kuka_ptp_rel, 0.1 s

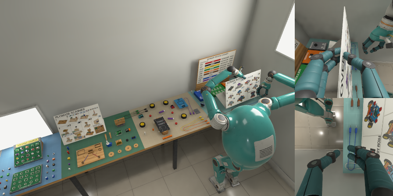R joints 110 136 -72 130 126 -90 18, 275 -398 1010, 0 20 -98, 100 7 2, 17, tips 0 -18 145, 12 17 147, -12 17 147. L joints 125 19 -51 77 -85 62 -89, 432 -292 1157, 2 -79 -61, -100 -4 2, 0, tips 0 6 144, 12 -11 145, -12 -6 147. Torso joints 399. Base. Camera -727 1024 2305, 73 -20 -66, -33 -94 -8

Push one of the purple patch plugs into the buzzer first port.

R: PTP_REL {A1 0.00, A2 -0.05, A3 0.04, A4 0.01, A5 0.00, A6 -0.01, A7 0.08}
R: GRIP(17.7)
L: PTP_REL {A1 0.55, A2 0.96, A3 0.89, A4 -0.45, A5 1.11, A6 1.23, A7 -0.75}
